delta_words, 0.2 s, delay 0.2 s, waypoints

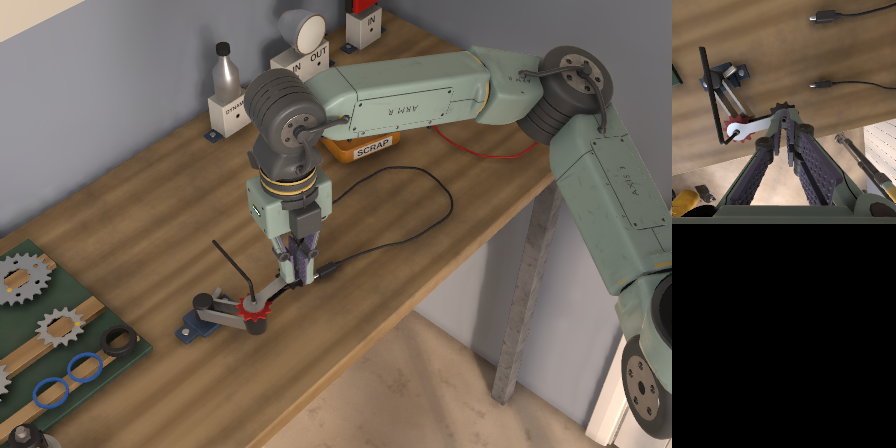R -53 841 727, 0 100 0, 86 0 50, 6. Camera 940, 0 72 69, 100 0 0

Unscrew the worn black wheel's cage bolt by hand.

R right 3 away 5 ccw 53 close 6
